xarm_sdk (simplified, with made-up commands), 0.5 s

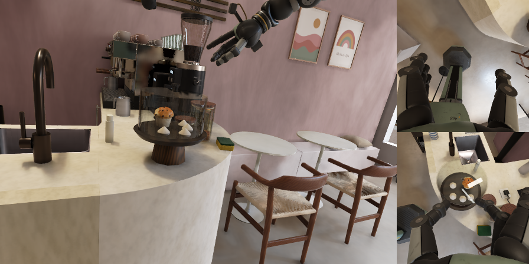R 514 -584 343, 62 29 -73, 55 -82 14, 49, tips 0 -34 145, 23 103 129, 0 32 147, -23 103 129. L 479 -80 396, 0 0 -100, 0 -100 0, 126, tips 0 76 145, 23 -74 147, 0 -74 147, -23 -74 147. Camera 285 124 322, 33 -90 -28, -92 -38 13
right.set_servo_cartesian([514.4, -583.8, 342.8, 169.1, -42.0, 41.3])
right.set_gripper_position(330)
right.move_thumb(0.0, -34.5, 145.1)
right.move_index(23.0, 102.6, 129.0)
right.move_middle(0.0, 32.1, 146.8)
right.move_ring(-23.0, 102.6, 129.0)
left.set_servo_cartesian([479.1, -80.1, 396.1, -179.8, 0.1, 0.0])
left.set_gripper_position(850)
left.move_thumb(0.0, 75.7, 144.9)
left.move_index(23.0, -74.0, 146.6)
left.move_middle(0.0, -74.0, 146.6)
left.move_ring(-23.0, -74.0, 146.6)

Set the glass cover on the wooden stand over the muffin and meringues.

finish()
